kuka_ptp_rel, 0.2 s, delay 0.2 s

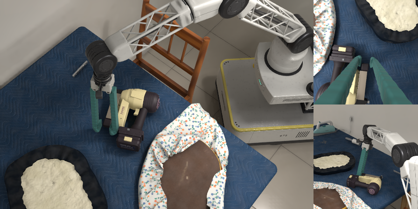R joints -24 42 60 7 72 -51, 1013 474 837, 5 15 -99, 96 -29 0, 40. Torso joints 192. Camera 898 1303 2419, -6 -50 -86, -100 8 2

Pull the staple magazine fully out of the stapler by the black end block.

PTP_REL {A1 0.02, A2 -0.06, A3 0.13, A4 0.01, A5 -0.08, A6 -0.04}
GRIP(0.8)
